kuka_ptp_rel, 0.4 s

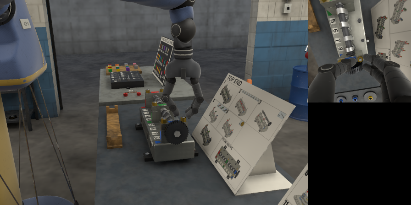R joints 107 58 -114 100 -79 7 141, 749 -479 193, 1 0 -100, 98 -19 1, 18, tips 0 -21 176, 15 19 178, -15 20 178. Torso joints 744. Base. Camera 561 -1335 513, 10 94 -31, 99 -11 -2

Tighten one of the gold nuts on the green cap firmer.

PTP_REL {A1 3.98, A2 -0.66, A3 -3.68, A4 0.37, A5 0.73, A6 2.09, A7 0.44}
SET_torso({t1 -0.9})
